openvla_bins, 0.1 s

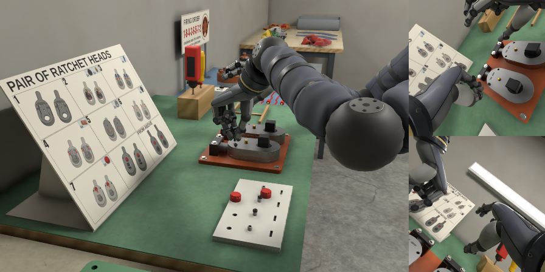R 82 -117 1050, -87 43 23, -49 -76 -42, 87, tips 15 -4 124, 23 97 125, 6 97 125, -10 40 66, -21 39 60. L 70 -5 928, 0 93 36, 68 26 -68, 0, tips 15 -38 124, 24 -52 126, 7 -52 126, -10 -40 63, -21 -40 57. Base. Camera 422, 0 -93 -37

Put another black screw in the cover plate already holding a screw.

128 128 128 128 128 128 231 128 128 128 128 128 128 128 128 128 128 128 128 128 128 128 129 126 139 128 141 133 0 128 128 128 128 128 128 128 128 128 128 128 128 128 128 128 128 128 128
